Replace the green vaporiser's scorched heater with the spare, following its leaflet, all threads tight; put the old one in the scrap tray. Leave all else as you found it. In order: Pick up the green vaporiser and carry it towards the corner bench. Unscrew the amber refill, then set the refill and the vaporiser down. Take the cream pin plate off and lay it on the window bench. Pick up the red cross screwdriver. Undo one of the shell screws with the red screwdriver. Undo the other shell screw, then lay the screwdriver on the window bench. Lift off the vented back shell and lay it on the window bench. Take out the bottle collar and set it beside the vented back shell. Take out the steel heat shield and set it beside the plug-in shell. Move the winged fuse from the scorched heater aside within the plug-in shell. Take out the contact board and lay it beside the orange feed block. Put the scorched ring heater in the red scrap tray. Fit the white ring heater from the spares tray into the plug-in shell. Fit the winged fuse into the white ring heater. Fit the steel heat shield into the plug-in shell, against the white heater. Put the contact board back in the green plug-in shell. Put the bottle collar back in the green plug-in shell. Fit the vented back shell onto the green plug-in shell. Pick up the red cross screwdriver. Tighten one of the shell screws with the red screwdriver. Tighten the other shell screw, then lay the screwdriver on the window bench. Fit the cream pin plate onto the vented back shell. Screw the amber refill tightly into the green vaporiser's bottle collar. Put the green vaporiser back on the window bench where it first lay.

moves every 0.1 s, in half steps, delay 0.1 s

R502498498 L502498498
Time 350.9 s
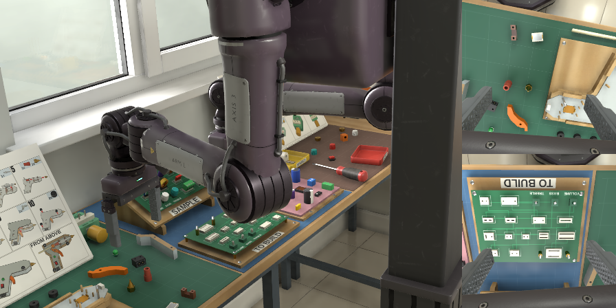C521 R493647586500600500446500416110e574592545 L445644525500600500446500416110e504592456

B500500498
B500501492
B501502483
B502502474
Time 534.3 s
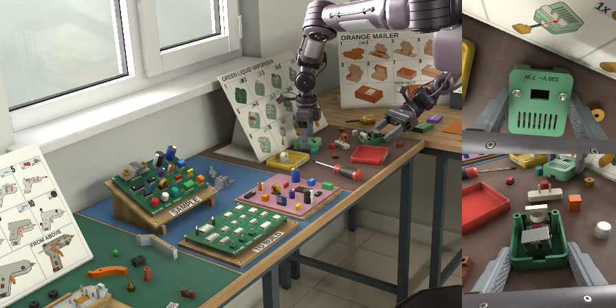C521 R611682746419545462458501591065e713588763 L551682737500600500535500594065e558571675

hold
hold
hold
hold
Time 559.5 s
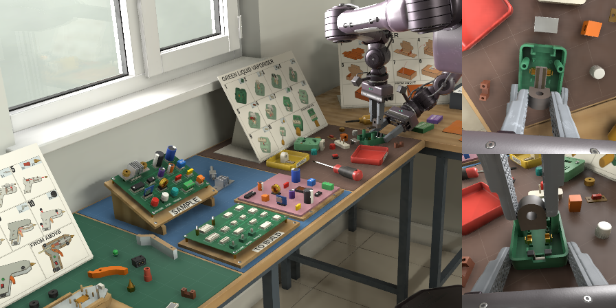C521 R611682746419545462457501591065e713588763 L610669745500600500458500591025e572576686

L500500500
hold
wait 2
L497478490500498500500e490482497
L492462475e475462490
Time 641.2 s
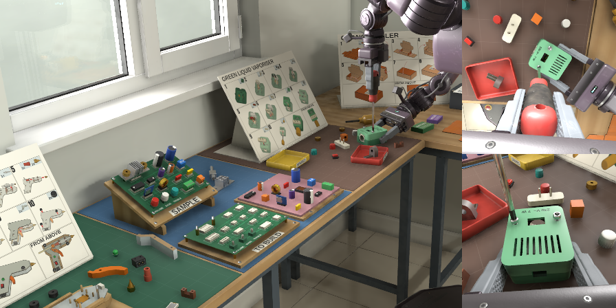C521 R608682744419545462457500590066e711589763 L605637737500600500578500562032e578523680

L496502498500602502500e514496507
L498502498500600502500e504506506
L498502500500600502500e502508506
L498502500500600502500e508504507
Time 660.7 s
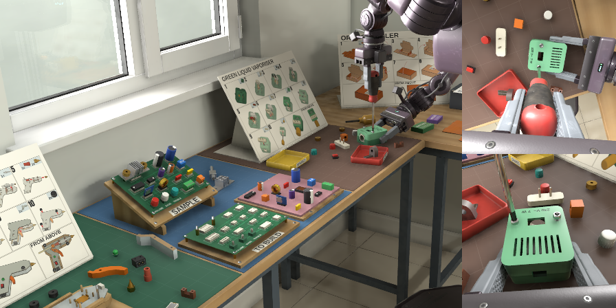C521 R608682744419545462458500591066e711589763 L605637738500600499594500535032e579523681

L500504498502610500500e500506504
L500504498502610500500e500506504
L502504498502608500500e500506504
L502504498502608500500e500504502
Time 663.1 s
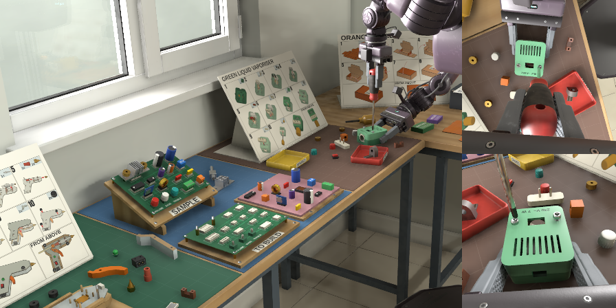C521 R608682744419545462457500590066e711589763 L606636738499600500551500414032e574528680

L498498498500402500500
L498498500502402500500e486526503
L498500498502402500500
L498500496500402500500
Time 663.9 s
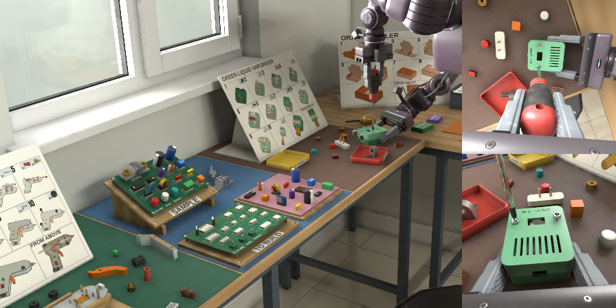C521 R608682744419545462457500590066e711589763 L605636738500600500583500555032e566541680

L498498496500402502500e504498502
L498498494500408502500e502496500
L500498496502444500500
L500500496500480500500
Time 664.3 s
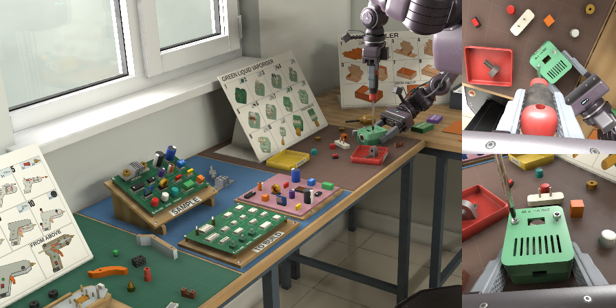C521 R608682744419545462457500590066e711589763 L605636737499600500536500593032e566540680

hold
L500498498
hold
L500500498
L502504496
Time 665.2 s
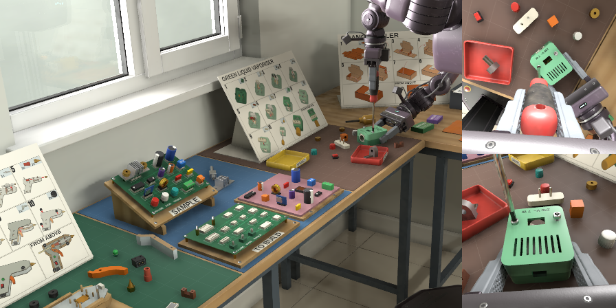C521 R608682744419545462457500590066e711589763 L605637737499600499536501593032e566541681

L502504498500604498500
L504502498500606498500
L502502498500606498500e520472504
L502502496500608498500
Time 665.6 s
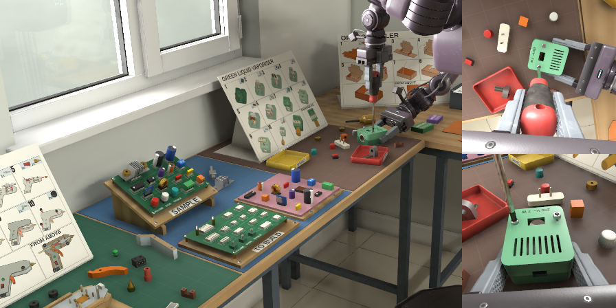C521 R608682744419545462457500590066e711589763 L606637738499600499593501537032e571533681

L502502496500608498500
L502502494500608500500
L502502494500608500500
L500502496500608500500e530472502
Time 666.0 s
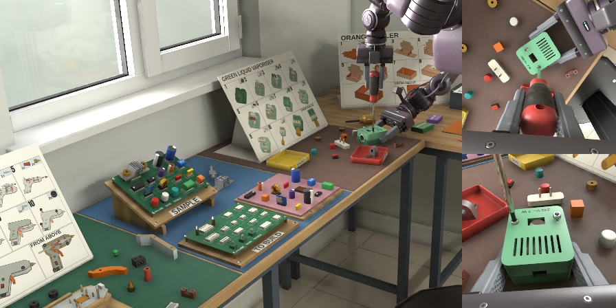C521 R608682744419545462458500591066e711589763 L606637737499600500590501457032e575527681

L500502496498608500500
L500502496500608500500
L498502494500608500500e516490503
L498502496500610500500e506498502
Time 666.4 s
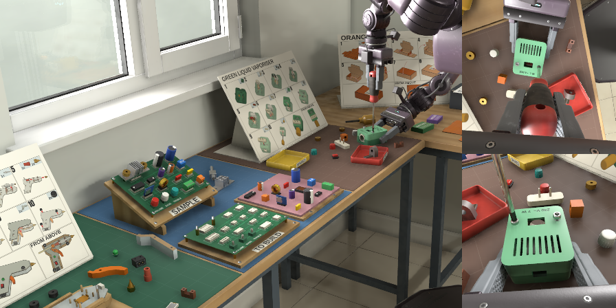C521 R608682744419545462458500591066e711589763 L606637737500600500531500405032e580522681

L498502496500610500500e510496503
L498502496500602500500
L498502496500564500500
hold
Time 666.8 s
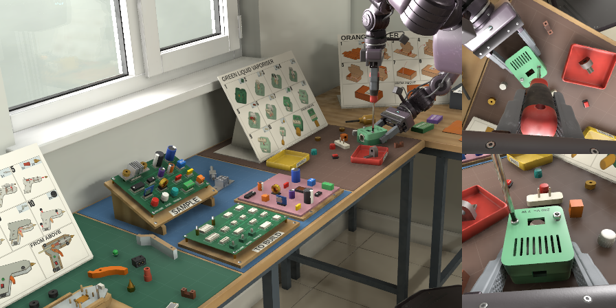C521 R608682744419545463459501591066e711589763 L606637737500600500458500409032e583519680

L500502498500508502500
hold
hold
L498502496500548500500
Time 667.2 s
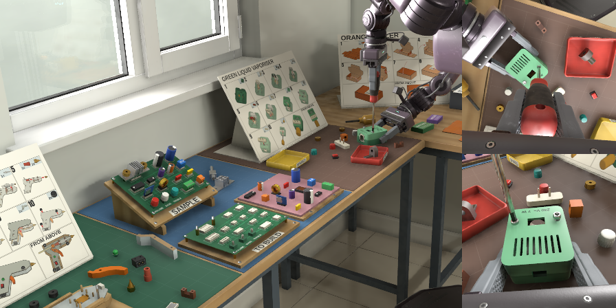C521 R608682744419545463459500591066e711589763 L606637737500600500454499411032e583519681

L498502496500586500500
L500502498500564500500
hold
hold
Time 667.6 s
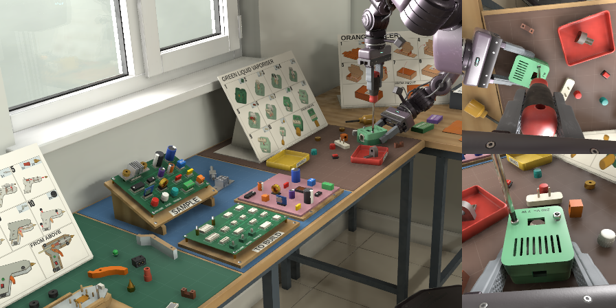C521 R608682744419545463459500591066e711589763 L606637737500600499424499435032e587517680

hold
L500502498502486500500
L500500498502472500500
L498490498502478500500
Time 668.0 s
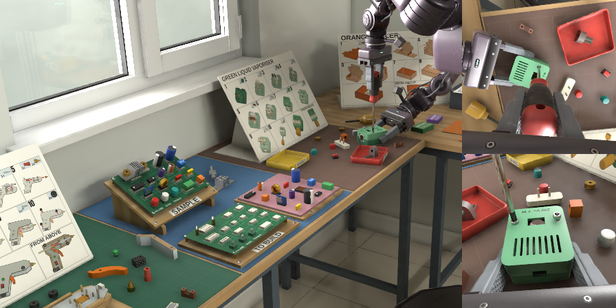C521 R608682745419545462458500591066e711589763 L606637737499600499428499431032e586517680

L500480498502484500500
L500482498500454500500
L500492498500416500500
L500498500500398500500
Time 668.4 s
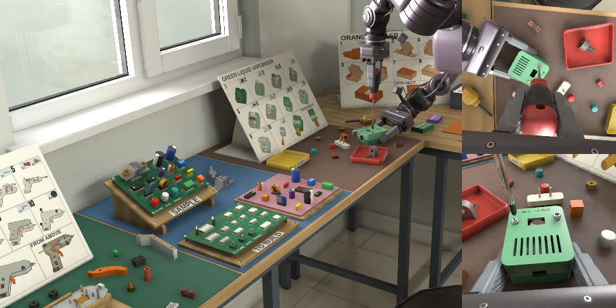C521 R608682744419545462457500590066e711589763 L606635737500600500452499412032e582518679

L498498504500396500500
L498498506502396500500
L495500508502396500500
L493498512502398500500
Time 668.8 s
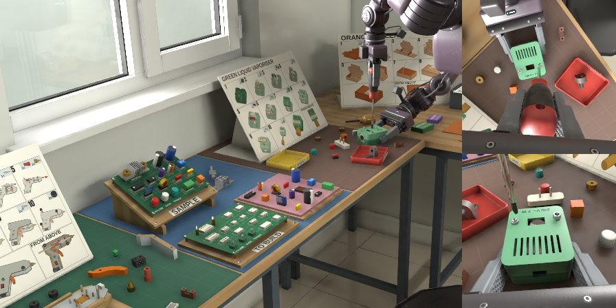C521 R608682744419545462457500590066e711589763 L605635738500600500530500405032e576525680

L495498510500398500500
L495498510500396500500
L493500510500396500500e491530509
L493500510500396502500
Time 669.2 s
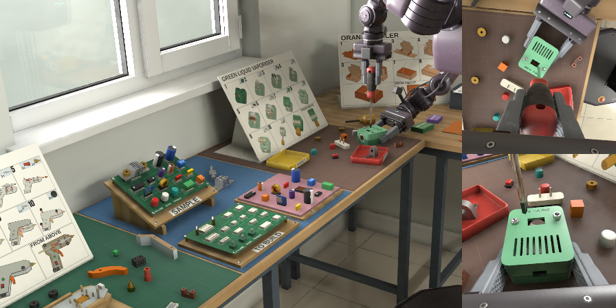C521 R608682744419545462457500590066e711589763 L604635741500600500589500455032e572532681

L493498508502396502500
L493498508502396500500
L493498508500398500500
L493498508500398500500
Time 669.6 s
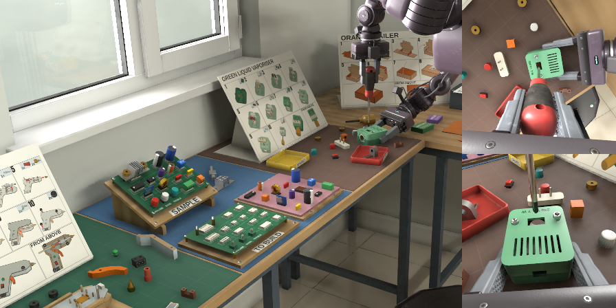C521 R608682744419545462457500590066e711589763 L603635744500600500594500534032e570539683

L496500506500396500500e504510506
L494500506500396500500e508502507
L495496508502396502500e510500507
L496498506502396500500e506506506
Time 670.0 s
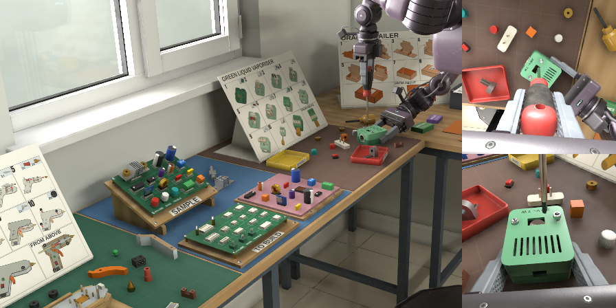C521 R608682744419545462457500590066e711589763 L601635746500600500542500591032e570540683

L496498506500396500500e506508506
L496498504500396500500e508504507
L498498500500396500500e506502504
L500498498500396500500e506498502
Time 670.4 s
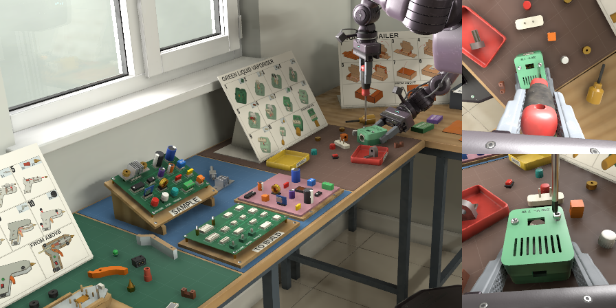C521 R608682744419545462457500590066e711589763 L601635748500600500473500596032e570541684

L502498496500396500500e504500502
L502498496502396500500e504502504
L502500496500396500500e504504504
L502498496500398500500e504506504
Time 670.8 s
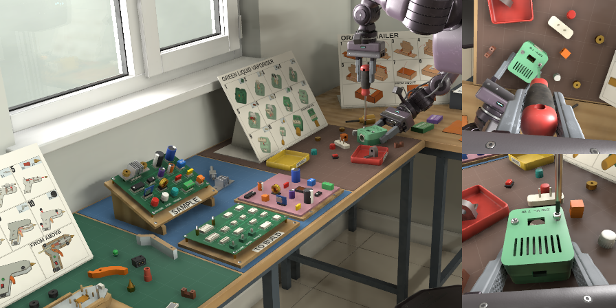C521 R608682744419545462457500590066e711589763 L601634748500600500412500547032e571541684

L502498496500404500500e502504502
L500498496500440500500
L500498498500480500500
hold
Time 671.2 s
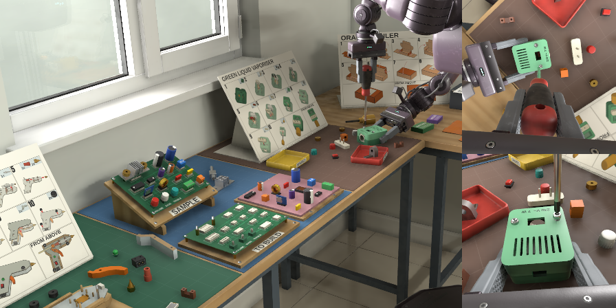C521 R608682744419545462457500590066e711589763 L601635747500600499402500483032e571542684

L500498498502500500500
hold
hold
L496500496
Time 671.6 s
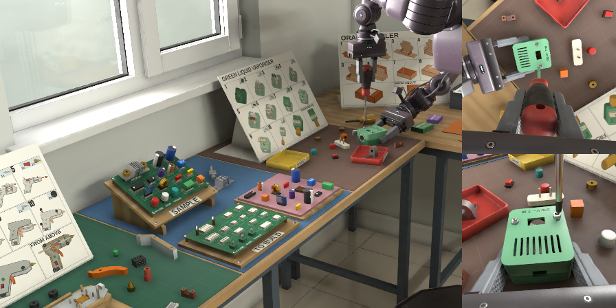C521 R608682744419545462457500590066e711589763 L601635748500600500402500482032e571542684

L494504494
L496504494
L498504496
L498506498
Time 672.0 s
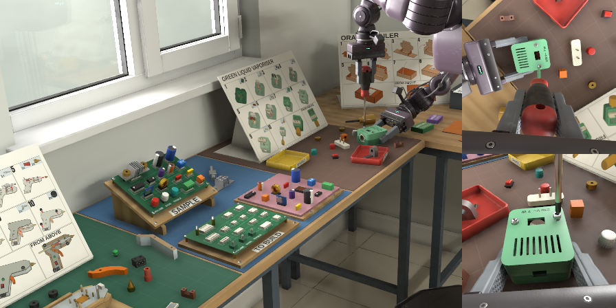C521 R608682744419545462457500590066e711589763 L601635747500600500402500482032e570542684

L500508498500508500500
L500506496500546500500
L498506496502586500500e510480501
L498504496500604498500
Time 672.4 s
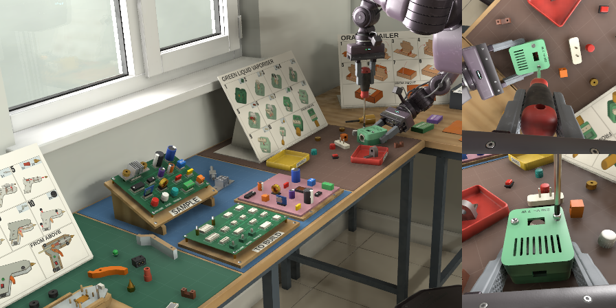C521 R608682744419545462458501591066e711589763 L600636747499600500400499506032e571540684

L496506498500608500500
L498506498500610500500e522472504
L498504498500608500500
L498504498500610500500
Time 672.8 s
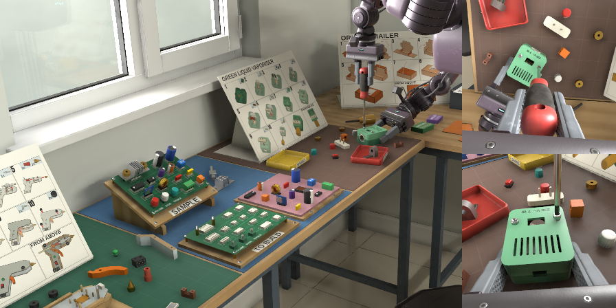C521 R608682744419545462458501591066e711589763 L600636747500600499437500578032e575533684

L498504498500610500500e526474502
L498504498500608500500e522482504
L498504498502608500500e514494505
L498504500500608500500e506502504
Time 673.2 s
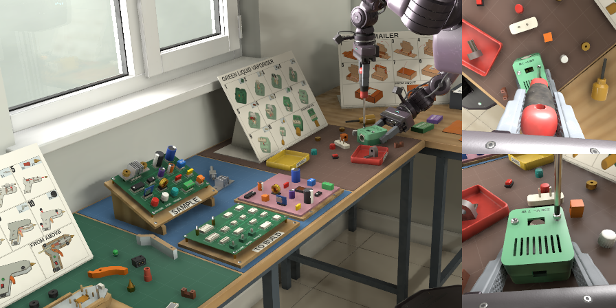C521 R608682744419545462458501591066e711589763 L600637748500600499515500599032e579529684

L500504500500608502500e506506506
L500504500502608502500e504506504
L500504498502610500500e504506504
L498504500502608500500e500508504
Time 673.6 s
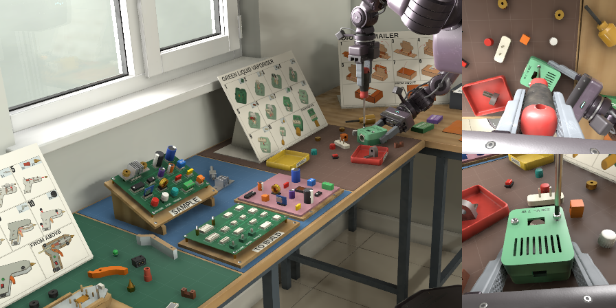C521 R608682744419545462458501591066e711589763 L600637748500600499577500564032e579529685

L500504500502608500500e504504504
L500502498502608500500e506502504
L502502498502610502500e502506504
L502502498502608500500e500508504
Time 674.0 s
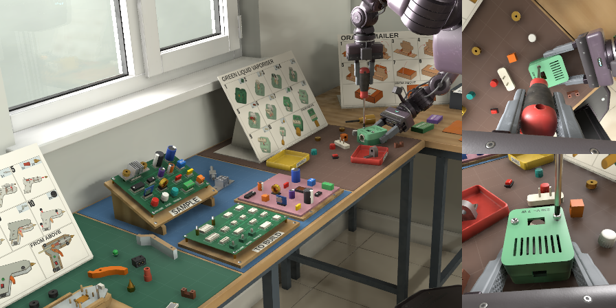C521 R608682744420545462458501591066e711589763 L600637749500600499599500487032e580529685

L500504498502608500500e500508504
L500504496502608500500e502504502
L500504496502608500500e504502502
L500504496502608500500e502502502
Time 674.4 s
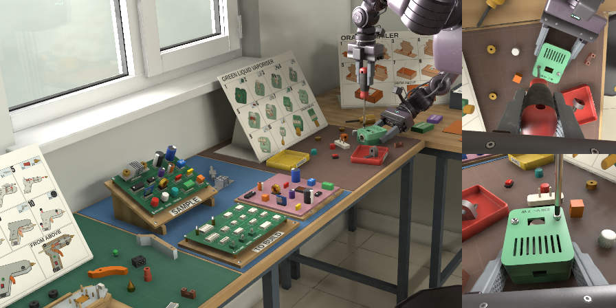C521 R608682744419545462458501591066e711589763 L601637748500600499548499412032e580529685

L500502496502608500500e500502502
L500502496502610500500e504498502
L500502496502602500500
L500502496502562500500
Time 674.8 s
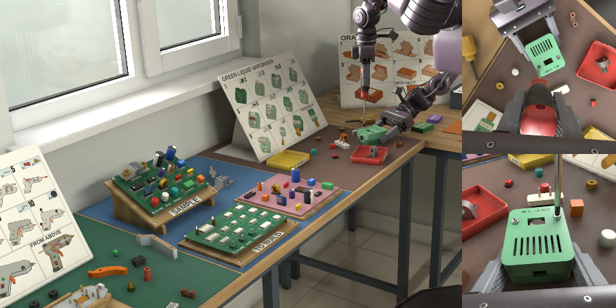C521 R608682744419545462458501591066e711589763 L601637748500600499468499405032e582527685

L500502498502522500500
L500504498
hold
L500502498
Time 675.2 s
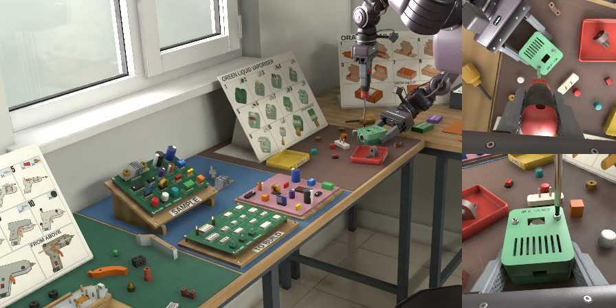C521 R608682744419545462458500591066e711589763 L601637748500600499451499413032e582526685

L500496498
L500488498502492500500
L500488500502454500500
L500494500502412500500
L500498498500394500500
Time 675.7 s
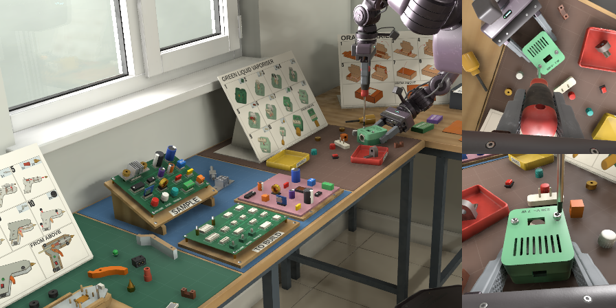C521 R608682744419545462457500591066e711589763 L601635748499600500474500403032e581526684

L498498498500392500500
L498498500502394500500
L498498500500394500500
L498498498500392500500
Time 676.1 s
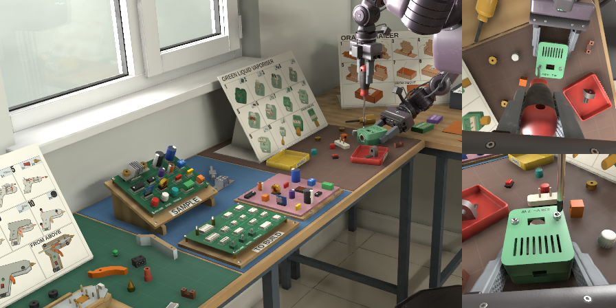C521 R608682744419545462457500591066e711589763 L601635749500600500563500422032e575535685

L498498498502392500500
L496500498502394500500
L496500496500394500500
L498498496500392500500e500512504
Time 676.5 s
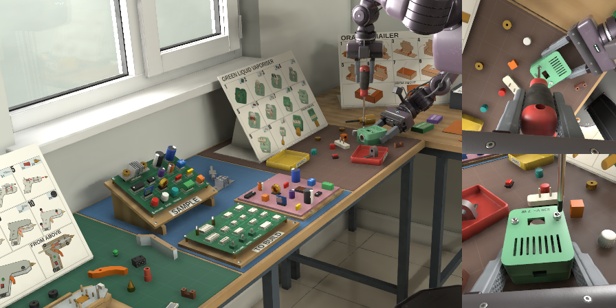C521 R608682744419545462457500590066e711589763 L600635749500600500600500494032e571542684

L498498496500392500500e504500502
L498498496500392502500e504502502
L498498494500392500500e504498502
L500498494502392500500e500500500
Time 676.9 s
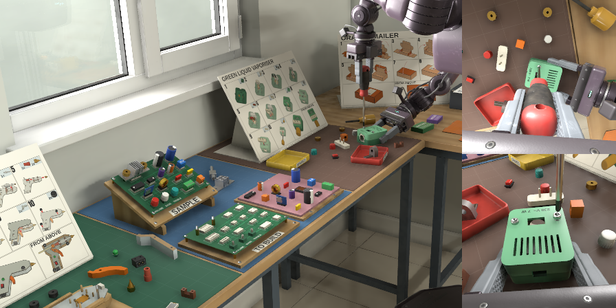C521 R608682744419545462457500590066e711589763 L600635748500600499572501570032e571541684

L500498494502392500500e500500500
L500498494500394500500e504504504
L498498496500392500500e502508504
L500498494500392500500e504504504
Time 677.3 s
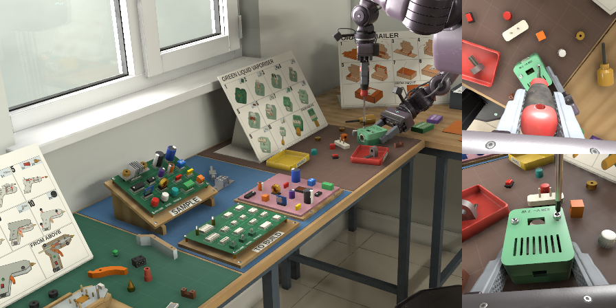C521 R608682744419545462457500590066e711589763 L600635748500600500496500600032e570542684

L500498494500392500500e502498500
L502498494500392500500e504500502
L502498496500392500500e504500502
L502498496500392500500e504504504
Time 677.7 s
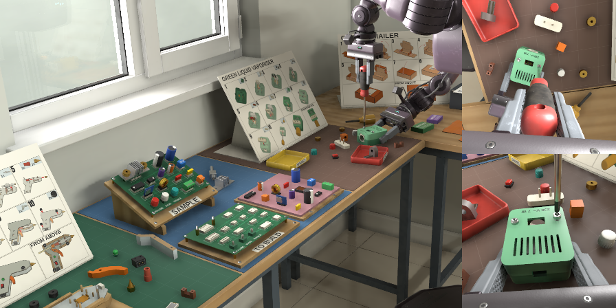C521 R608682744419545462457500590066e711589763 L600635747500600500424500564032e570541684

L502498496500400500500e504498502
L500498496500438500500
hold
hold
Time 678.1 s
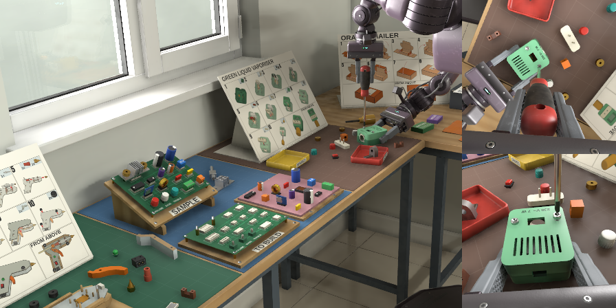C521 R608682744419545462457500590066e711589763 L600635747500600499402500522032e570541684

L500498498502500500500
hold
hold
L498502496500500500500
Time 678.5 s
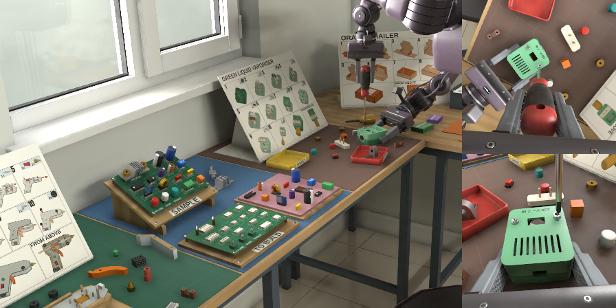C521 R608682744419545462457500590066e711589763 L601635747500600500402500522032e570541684

L498506496
L500508498
L500508498500508500500
L500506498500546500500
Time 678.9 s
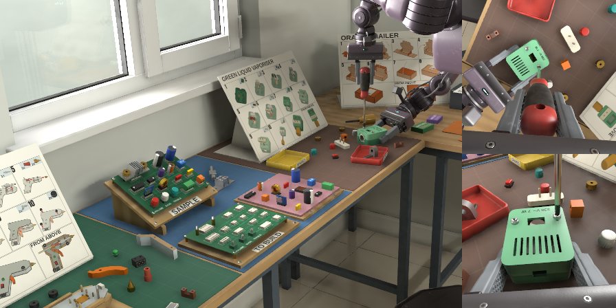C521 R608682744419545462457500590066e711589763 L600636747499600499403500522032e570542684

L498506498502586500500e512480501
L498506498502604498500
L498504498500610498500
L498504498500610500500e524470504
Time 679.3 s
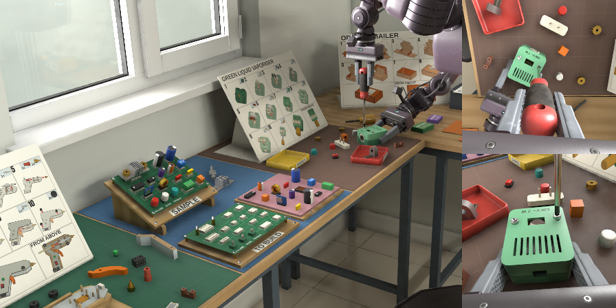C521 R608682744419545462458501591066e711589763 L600637748500600499444501583032e573536684

L498504498500608500500
L498504500502610500500
L498504500502610500500
L500504500502608502500e520488505
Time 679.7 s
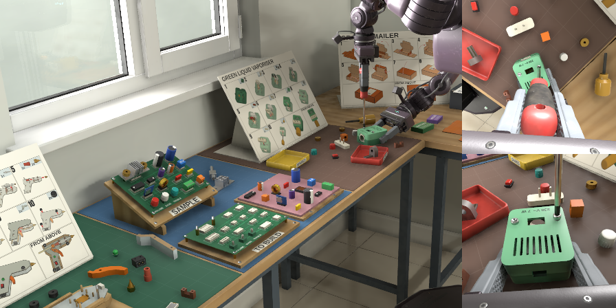C521 R608682744419545462458501591066e711589763 L599637748500600499514501599032e577531684

L500504500502608502500e512500507
L500504500502610500500e506504504
L498504500502610500500e500508504
L500504500502610500500e504504504
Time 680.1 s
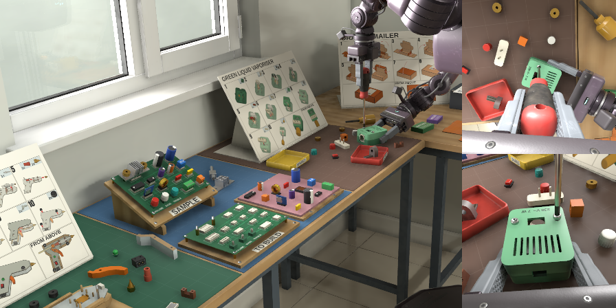C521 R608682744420545462458501591066e711589763 L600637749500600499588500548032e579529685

L500504500502608500500e502506504
L502504498502608500500e502508504
L502504498502608500500e502506504
L502504498502610500500e502506504
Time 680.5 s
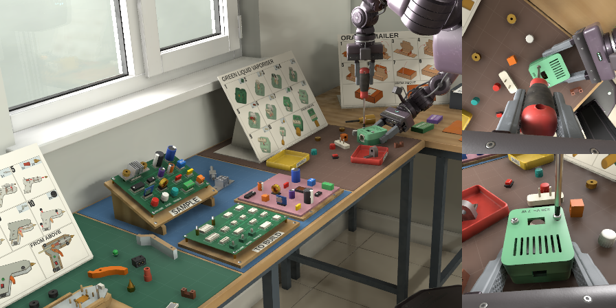C521 R608682744419545462458501591066e711589763 L600637749500600499595500468032e580529685

L502504498502610500500e498508504
L502504498502608500500e500506502
L500504498502608498500e502502502
L500504496502610498500e498502500
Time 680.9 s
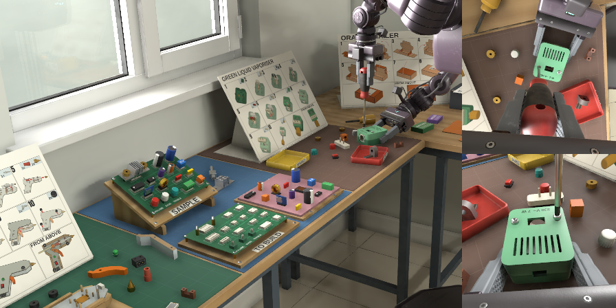C521 R608682744419545462458501591066e711589763 L601637749500600498539498408032e581529685

L502504496504610500500e498502500
L500504496504608500500e504498500
L500504496502600498500
L500504498502564500500
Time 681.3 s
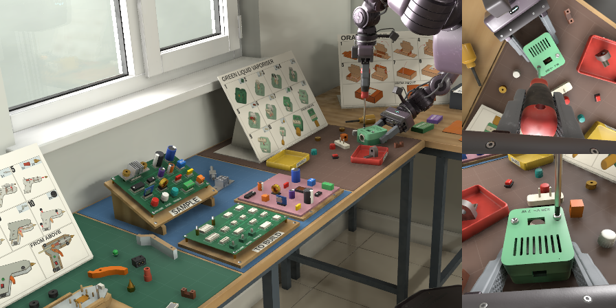C521 R608682744419545462458500591066e711589763 L601637748500600499461499408032e582527685

hold
L500504498502504500500
hold
L500502498
L500496498
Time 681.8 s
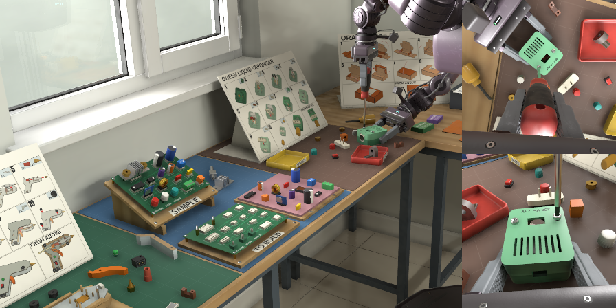C521 R608682744419545462458500591066e711589763 L601637748499600499452499412032e583526685

L500488498502492500500
L500488500502454500500
L500494498502412500500
L500498498502396500500
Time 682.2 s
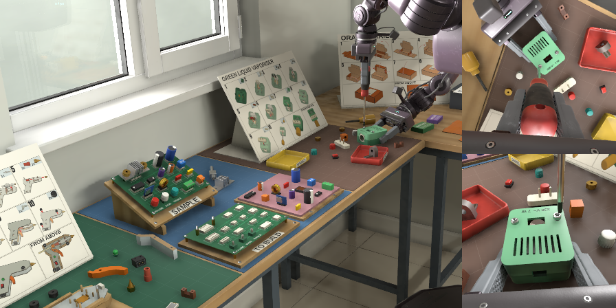C521 R608682744419545462457500591066e711589763 L601635748499600500475499403032e582527684

L498498500502394500500
L498500500500392500500
L498500498500392500500
L500498498502392500500
